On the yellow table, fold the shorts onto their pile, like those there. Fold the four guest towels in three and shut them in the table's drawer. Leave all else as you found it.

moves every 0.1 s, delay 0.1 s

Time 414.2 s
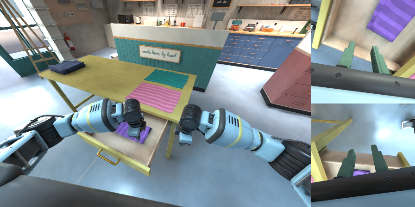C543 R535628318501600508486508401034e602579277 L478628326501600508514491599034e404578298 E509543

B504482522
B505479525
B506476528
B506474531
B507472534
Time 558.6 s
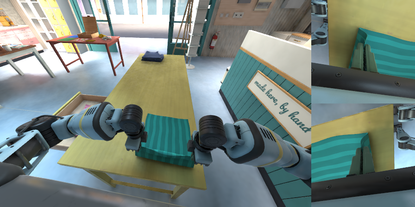C543 R544622296500600500485500401002e615577268 L481622308500600500515500599003e406578298 E509543

R503510518e498498503 L503510518
R503512517 L503512517
R503513516 L503513516e504500502
R503513515 L503513515
R503513515 L503513514
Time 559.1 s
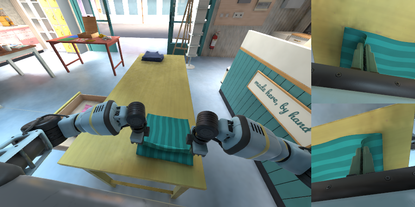C543 R546629305500600500485500401002e613578269 L482629317500600500515500599003e408578299 E509543

R502514513 L502514513
R502515512 L502515513
R501515511 L502515511
R501513508 L502513508
R501510505 L501510506
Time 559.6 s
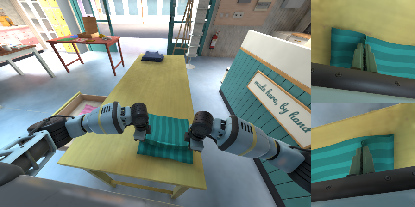C543 R547636312500600500485500401002e611580269 L483636324500600500515500599003e411581299 E509543

R501506503 L500506503
hold
R500500500 L500500500
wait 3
R500500500500500500513 L500500500500500500513
R500500501 L500500501
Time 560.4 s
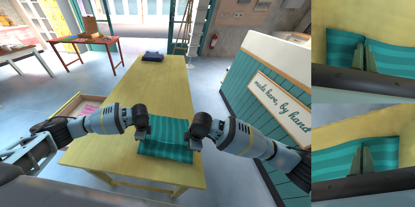C543 R547638313500600500485500401002e610581269 L483638325500600500515500599003e411581299 E509543

hold
R499499501 L500499501
hold
hold
hold
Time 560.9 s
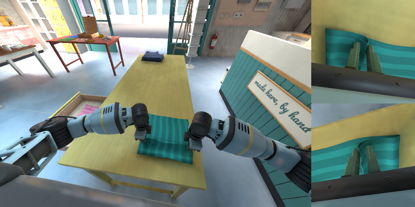C543 R547638313500600500485500401015e610581270 L483638325500600500515500599016e411581299 E509543

R501494500 L500494500
R501488500500500500497 L500488500500500500497
R500485500 L500485500
R499486499 L500485499500500499500
R497489497501501499500 L502489497501500499500
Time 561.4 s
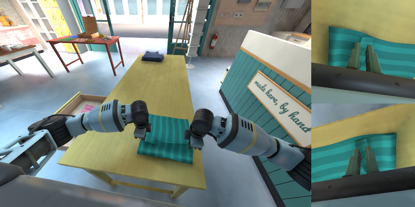C543 R547632313500600500485500401012e611579270 L484632325500600500515500599013e411579300 E509543

R493494494 L504494492502500500500
R488497489502500500500 L508497485502500500500
R484498485 L511499481502500499500
R484499486502500500500 L511499481502500500500
R487500489 L509499485
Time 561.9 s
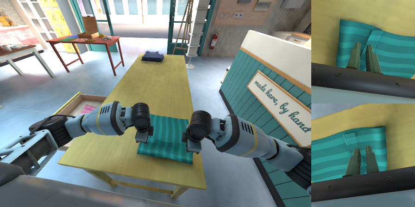C543 R540630307501600504485504401012e609580271 L488630317501600504515496599013e412580300 E509543

R493501494 L505500492
hold
R500500500 L500500500500500499500
hold
hold
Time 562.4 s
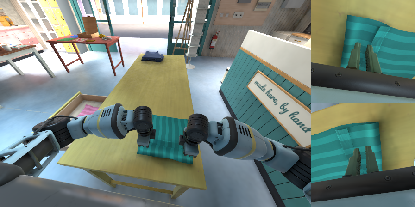C543 R538630305501600504485504401012e608581272 L489630315501600504514495599013e413581300 E509543

R499503501 L502503500
R497507502 L504507500
R495511503500499500500 L505512500500500501500
R495513503 L505514500
R497515502 L504515500
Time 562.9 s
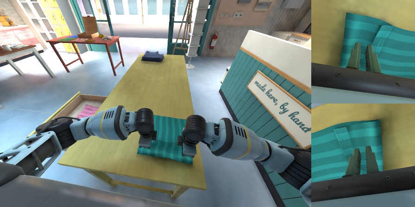C543 R537634306501600504485504401012e606582272 L491634315500600504515496599013e415583300 E509543

R498515501 L502515501
R499513501 L501513500
R500509500 L500509499
R500504500 L500504500
R500501500
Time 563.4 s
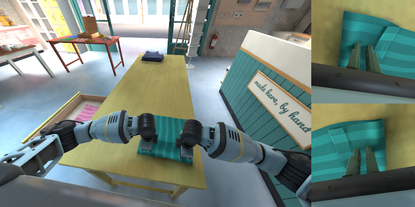C543 R536640307501600504485504401012e605585271 L492640315500600504515496599013e416585298 E509543

hold
L500500500
R500500500
R500501500 L500501500
hold
R500501500 L500501500
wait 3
R500501500
R500501501500500500509 L500501500500500500508
R500502502 L501501502
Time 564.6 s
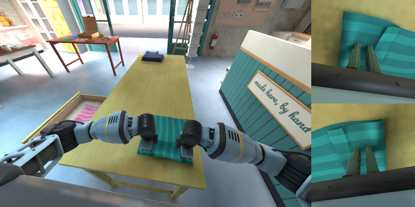C543 R536640307501600504485504401013e605585271 L492640315500600504515496599013e416585298 E509543

R500502504500500500510 L501501504500500500516
R501502505 L501502505
R501502504501500500508 L501501505500500500508
R501501505 L500501505
R501501505500500499508 L500501505500500500508
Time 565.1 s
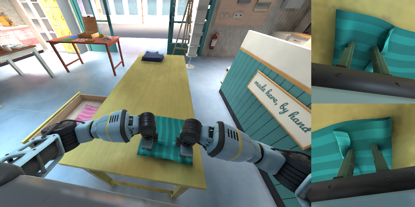C542 R536640309501600504486504401037e604585272 L492640317500600504515496599037e417585299 E509543

R501501506 L500501506
R501502505500500500508 L501501505501500500508
R501501505 L501501505
R501501504501500500508 L500501505500500500508
R501501505 L500501506
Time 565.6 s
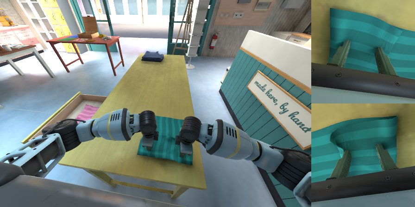C542 R537640311501600504486504401059e604584273 L493640320500600504515496599060e418585300 E509543

R501502504500500500508 L500501505500500500507
R502502505 L501501505
R501502504500500500508 L501502505501500500508
R501501505 L501501505
R501501504500500499508 L500501504500500500508
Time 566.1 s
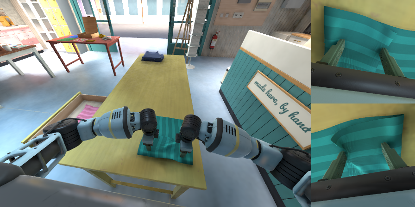C542 R537640314501600504486504401077e603584273 L493640322500600504514496599077e419584300 E509543

R501501505 L500501505
R501502504501500500500 L501501505501500500500
R501502503
R501502502
hold
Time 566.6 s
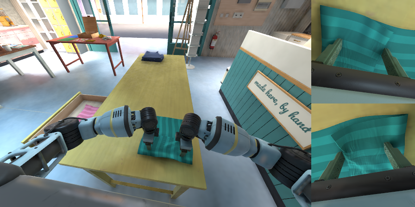C542 R537640316501600504486504401085e603584274 L493640324500600504514496599085e419584300 E509543

hold
R501494502 L500494502
R501487504500500500490 L500486504500500500490
R503484509499500500475 L500484510500500500475
R505487515 L499487515499500500500
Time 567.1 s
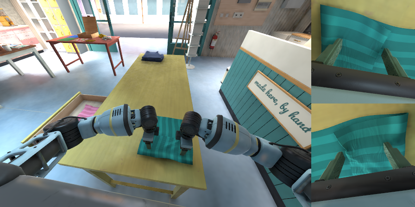C543 R538636317501600503486503401062e602581275 L493635326500600504514496599068e420582301 E509543

R509490523499500500500 L497490523
R512492529 L496492531499500500500
R513494533499500500500 L495495535498500500500
R513496534499500500488 L495496537499500500488
R513498532499500500500 L496498535499500500500
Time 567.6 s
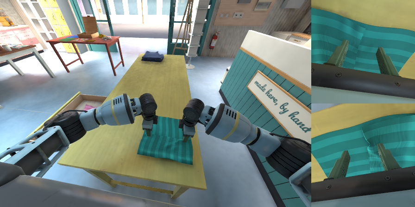C543 R543632331501600501486501401053e599577279 L491632341500600501514499599053e423577305 E509543

R512500531 L497501533
R511503530 L498504531
R510505529 L498506531
R510508528 L498507532
R510510527 L499509530
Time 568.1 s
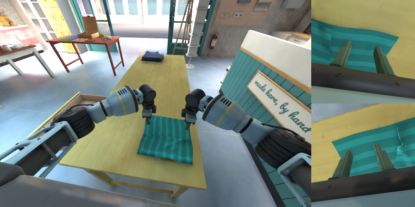C543 R550633348500600500486500401047e590574284 L489633359500600500514500599048e434574307 E509543

R508509522 L499510524
R505507516 L499508518
R502503508 L500504509
R501501502
L500500500
